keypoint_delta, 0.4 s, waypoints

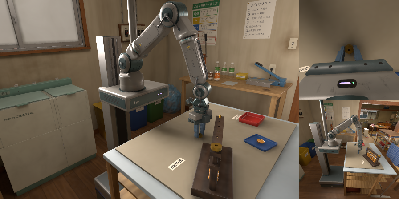R 226 461 779, 0 100 0, 85 0 52, 27. Base. Camera 489, -1 33 94, 100 4 0

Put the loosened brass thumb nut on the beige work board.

R500501500487500492513500508
